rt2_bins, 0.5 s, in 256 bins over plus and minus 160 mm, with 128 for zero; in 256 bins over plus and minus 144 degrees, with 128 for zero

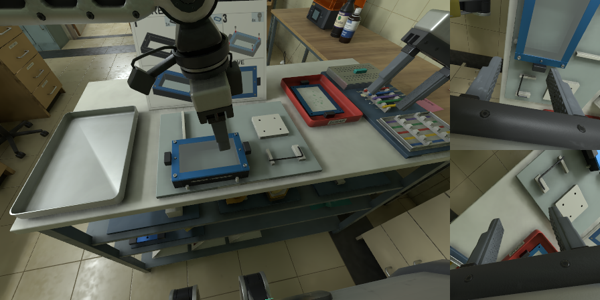R 367 -379 203, -1 39 -92, 39 85 35, 60. L 360 -47 172, 1 -15 -99, 100 -1 1, 60. Base. Head -10 50. Camera 116 -13 412, 63 -11 -77, -17 -99 0

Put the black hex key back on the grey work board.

0 128 128 128 128 128 128 115 117 187 136 128 128 128 115 128 128 128 128 128
